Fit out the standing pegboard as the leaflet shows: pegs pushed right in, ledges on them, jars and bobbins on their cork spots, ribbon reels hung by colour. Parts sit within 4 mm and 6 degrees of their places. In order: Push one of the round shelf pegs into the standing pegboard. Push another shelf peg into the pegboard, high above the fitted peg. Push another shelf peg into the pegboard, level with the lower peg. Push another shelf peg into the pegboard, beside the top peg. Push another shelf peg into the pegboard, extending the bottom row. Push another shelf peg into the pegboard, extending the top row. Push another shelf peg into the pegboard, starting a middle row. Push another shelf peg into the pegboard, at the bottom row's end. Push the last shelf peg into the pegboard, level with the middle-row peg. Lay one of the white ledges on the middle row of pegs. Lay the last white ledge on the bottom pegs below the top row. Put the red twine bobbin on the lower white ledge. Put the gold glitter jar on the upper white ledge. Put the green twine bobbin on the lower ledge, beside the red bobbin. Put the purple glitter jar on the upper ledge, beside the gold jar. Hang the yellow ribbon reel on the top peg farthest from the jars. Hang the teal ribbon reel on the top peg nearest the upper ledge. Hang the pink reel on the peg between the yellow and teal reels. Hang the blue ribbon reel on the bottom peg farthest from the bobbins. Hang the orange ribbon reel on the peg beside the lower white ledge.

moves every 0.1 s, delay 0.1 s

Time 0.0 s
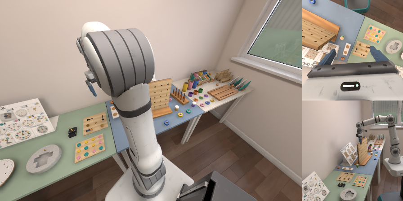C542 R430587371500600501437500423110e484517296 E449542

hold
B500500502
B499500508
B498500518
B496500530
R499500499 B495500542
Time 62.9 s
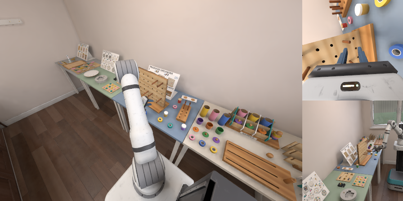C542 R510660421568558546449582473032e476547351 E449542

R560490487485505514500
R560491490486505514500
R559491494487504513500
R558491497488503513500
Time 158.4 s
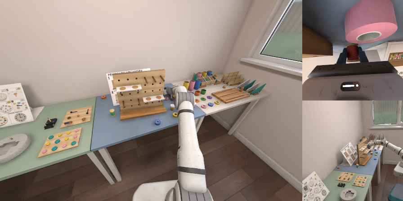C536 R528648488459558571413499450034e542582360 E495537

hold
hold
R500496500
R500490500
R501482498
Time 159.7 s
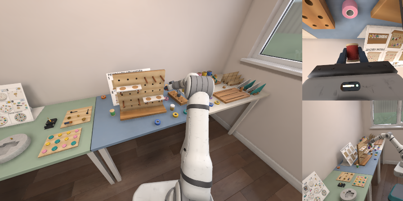C536 R535616459456554572417505445034e544545334 E495537

R505474440501495499500
R495477439501495499500
R485480440501495499500
R473484443500495500500
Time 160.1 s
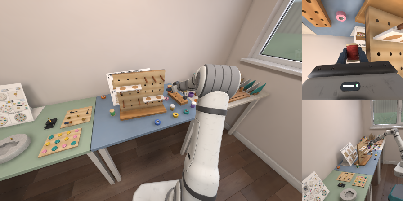C536 R534606433452552570421508440034e542530313 E495537

R463488448499495500500
R454490455498496501500
R447492462498496501500
R442496472498496501500
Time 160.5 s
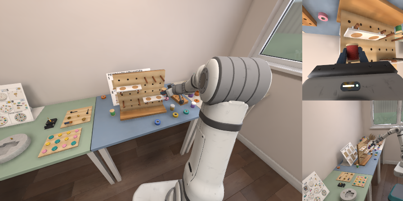C536 R515601414448553567424506435034e535522296 E495537

R443500482497496502500
R453506494497496502500
R466510504498497501500
R481510508499498501500
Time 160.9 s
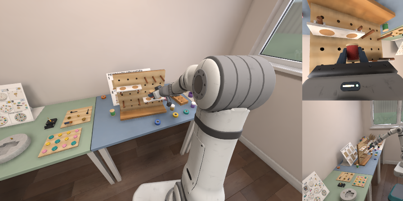C536 R494603410443554562427503431034e530522295 E495537

R493507507
R499504504
hold
hold
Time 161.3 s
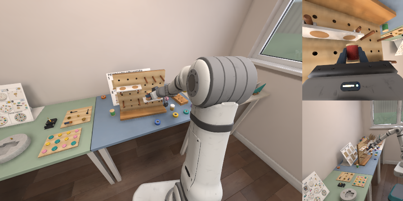C536 R492605412443554562428502431034e529523298 E495537

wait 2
R499501501
R498504504
R498507507
R498510509
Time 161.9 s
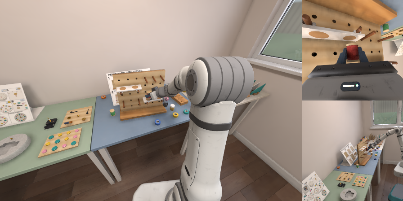C536 R492607414443554561428502431034e529524301 E495537

R498510508500500499500
R498509506
R499507504
R500506502
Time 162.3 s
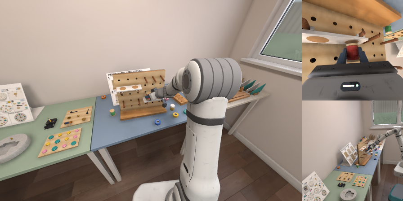C536 R491611417443555561428503431034e529525305 E495537

R500504501
R500502500
hold
hold
R500500500
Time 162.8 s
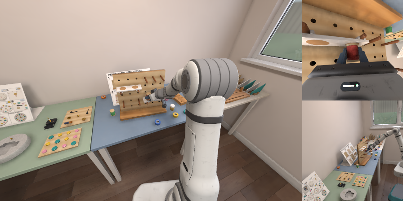C536 R491612417443555561428503431034e528526306 E495537

hold
hold
hold
R500500500500500500520
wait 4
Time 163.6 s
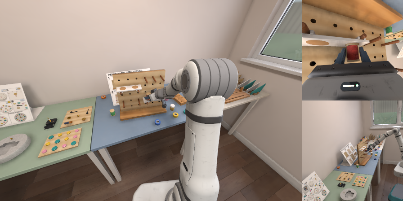C536 R491612417443555561428503431052e528526306 E495537

hold
R502498498
R504496495
R508492491
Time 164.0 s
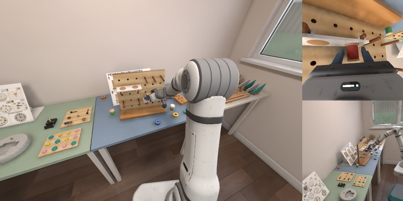C536 R492612416443555562428503431054e529525305 E495537

R513488486
R520485483500499500508
R526486482498498500500
R534493487496496500500
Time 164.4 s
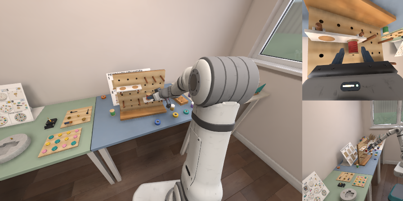C536 R500606410442555560429502430060e532522297 E495537

R544500495494494500500
R550508505494495499500
R552515513494496498500
R550520518495498497500
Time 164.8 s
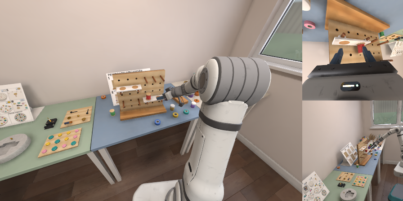C536 R523610411439562550434496425062e539525303 E495537

R547525523496500496500
R542530525497502495500
R536536525497504494500
R527537521497505494500
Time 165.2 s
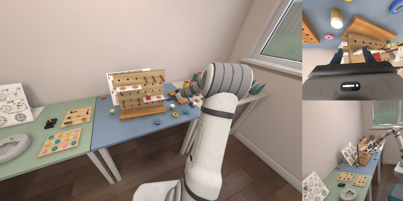C536 R539622420444567548432497426062e547533317 E495537

R517534515499505495500
R509526508500503496500
R503517503500502498500
R500508501
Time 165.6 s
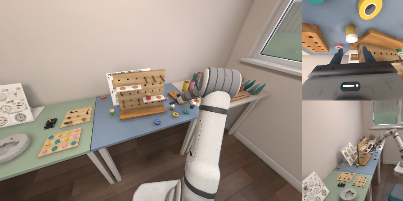C536 R544633425450571550429500430062e549537323 E495537

hold
hold
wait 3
R500503499
R500507499
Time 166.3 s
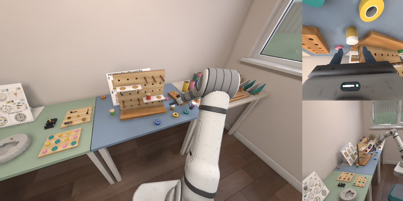C536 R544634425450571550429500430062e550538324 E495537

R500513499
R500518499
R501520499
R501519499
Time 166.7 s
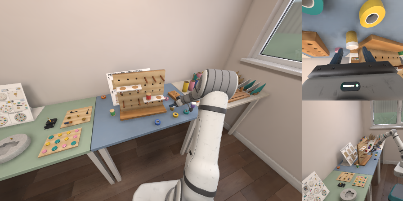C536 R544641424450571550429500430062e551540327 E495537

R500517499
R500513500500499500500
R500509500
R500505500
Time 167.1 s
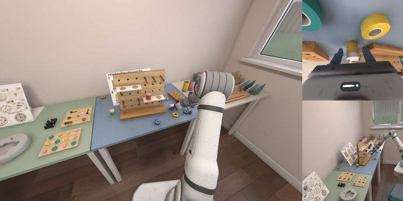C536 R544647424450571550429500429062e552543330 E495537

hold
hold
R500500500500500500460
R500499500500500500460
R500499500500500500460
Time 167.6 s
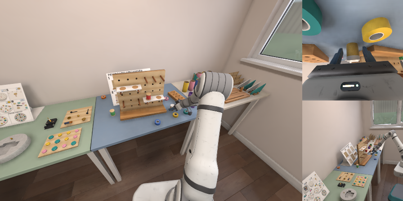C536 R544648424450571550429500429061e552543330 E495537

R500500500500500500460
R500500500500500500460
R500500500500500500460
R500499499500500500490
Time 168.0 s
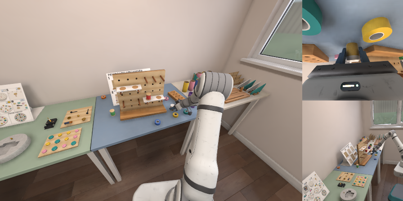C536 R544648424450571550429500429038e552543330 E495537

R500499499500500500490
R500500500500500500490
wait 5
R500495500
R500490499
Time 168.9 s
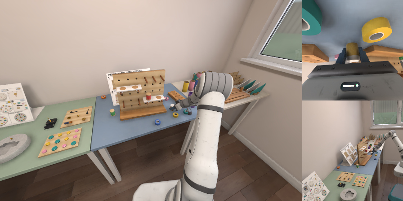C536 R544648424450571550429500429038e552543330 E495537

R500482498500501500500
R499474497499503500500
R495464491496506500500
R489457483494509499500
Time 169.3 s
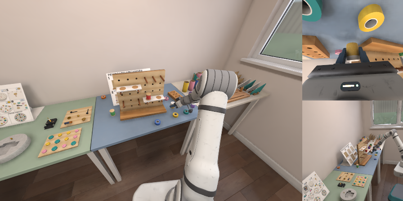C536 R543637422452572550426498433038e549537323 E495537

R481453476493512498500
R473453472493514498500
R467455471494514499500
R463457471495512499500
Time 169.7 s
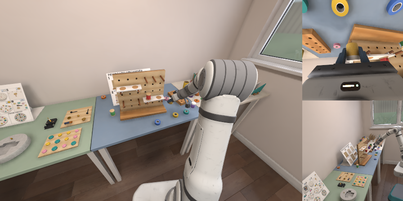C536 R532617411464578552414494449038e538524302 E495537

R459460473496511499500
R456461475497511499500
R453463477498510499500
R451464479499510498500
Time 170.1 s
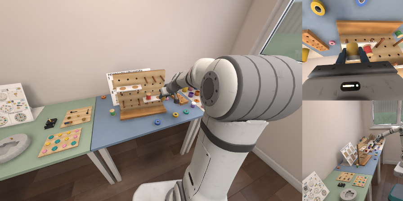C536 R513600400475581553407494464038e530519282 E495537

R449466483500510499500
R447467486501510499500
R445469489502509499500
R444470492503509499500
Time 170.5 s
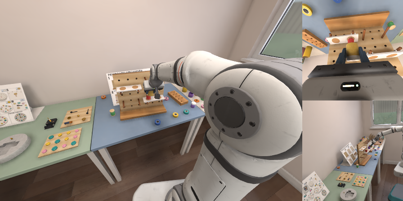C536 R490585394485580558402497478038e528518274 E495537

R443472496505509500500
R441475501506509500500
R442480507507510500500
R445486513509510501500
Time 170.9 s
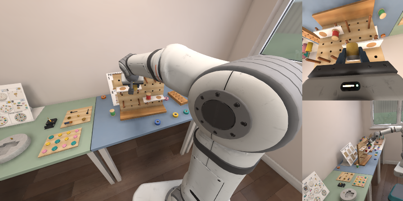C536 R462573395496574567400500494038e521519280 E495537

R456496517509508501500
R469504518508506501500
R484507515
R495506509502501501500
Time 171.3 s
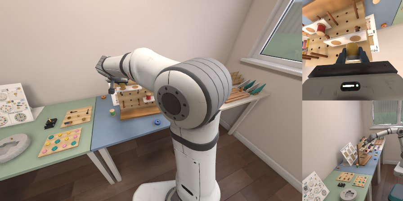C536 R450575401500568573400499502038e511522289 E495537

R500503504
R500502501500500500500
R500500500
hold
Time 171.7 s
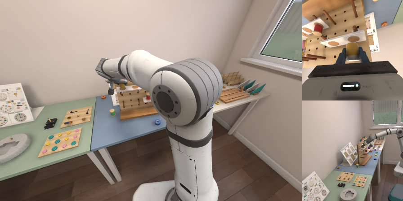C536 R450576402500568574400499502038e511522289 E495537

hold
hold
R500502502
R499504504
R498507507
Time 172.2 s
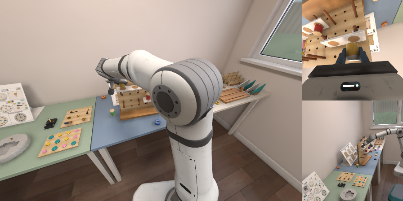C536 R450576403500568574400499502038e510523290 E495537

R498509508
R498510508
R498509506
R499506503
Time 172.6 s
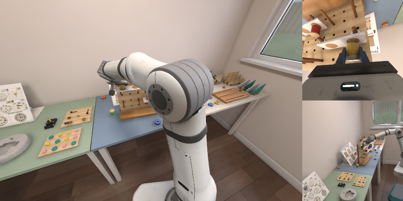C536 R449580406501568573400499502038e508524293 E495537

R500505501
R500504501
hold
R500501500
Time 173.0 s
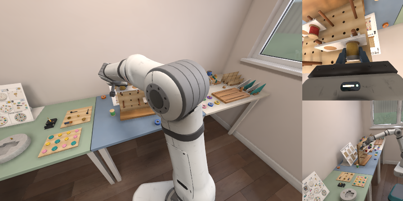C536 R449582407500568574400499502038e508524294 E495537

hold
hold
hold
R500500499500500500516
hold
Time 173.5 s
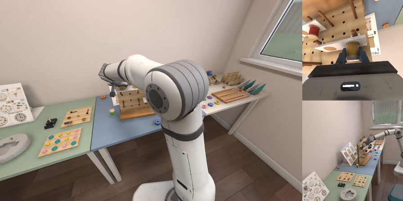C536 R449582407500568574400499502038e508524294 E495537

hold
hold
hold
hold
R500498498
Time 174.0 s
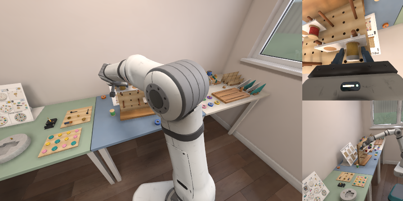C536 R449582406500568574400499502054e508524294 E495537

R500495495
R500489489
R500484483
R497483476499501500508
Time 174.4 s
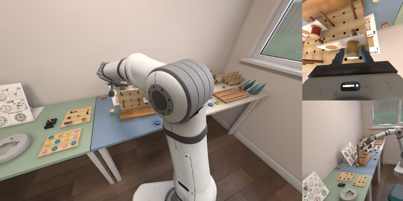C536 R449578402500568574400498502054e510523290 E495537

R492489471497501499500
R483503471495502498500
R473520474494502498500
R466534484495501499500
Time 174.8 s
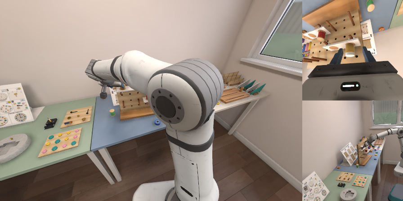C536 R440581389504573569400501505062e508523288 E495537

R465542495497501499500
R467546506
R469548516500499500500
R473547522501498501500
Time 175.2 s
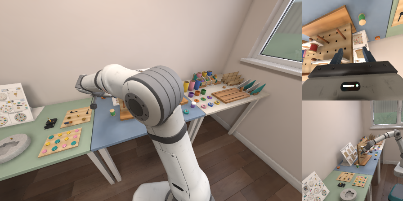C536 R426601393504574567400502505062e494529296 E495537

R478548526501498501500
R482549527502498501500
R485550527503497501500
R489546523
